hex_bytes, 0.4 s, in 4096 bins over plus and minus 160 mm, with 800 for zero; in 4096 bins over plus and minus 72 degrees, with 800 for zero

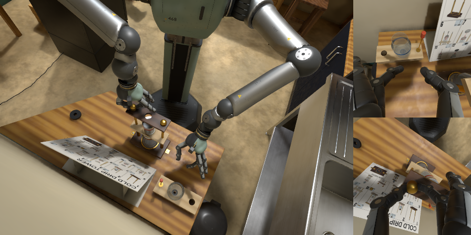R -112 711 411, 0 100 0, 99 0 11, 17, tips 0 -18 144, 23 78 145, 0 16 146, -23 84 143. L 110 864 232, -39 76 -52, -80 1 60, 35, tips 0 27 144, 23 -102 129, 0 -26 147, -23 -102 129. Base. Camera 1039, 8 89 46, 100 -9 0

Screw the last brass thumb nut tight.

7F38078007F47FCCFFFB9800800800800800800800800800800800800800800800800800800B7C800800800800800800800800800800800800800800800
